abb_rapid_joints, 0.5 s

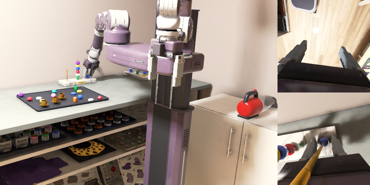R joints 116 93 -10 54 31 21 128, -177 -766 48, -2 -45 -89, -100 3 0, 42. L joints 34 10 16 118 0 36 -34, 323 363 309, 0 0 -100, 0 100 0, 94. Torso joints 874. Base. Camera 1077 1025 534, -67 -69 -26, -72 69 5
T_ROB_R: MoveAbsJ [116.1,93.2,-10.3,54.4,31.3,20.7,128.1], vmax, fine, tool0;
T_ROB_R: g_MoveTo 41.9;
T_ROB_L: MoveAbsJ [33.8,10.4,16.1,117.5,0.0,36.2,-33.8], vmax, fine, tool0;
T_ROB_L: g_MoveTo 94.0;
Set_torso [874.2];
Set_base [0.0,0.0,0.0];

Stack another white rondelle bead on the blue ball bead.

T_ROB_R: MoveAbsJ [118.9,66.5,1.5,82.1,67.4,15.5,83.6], vmax, fine, tool0;
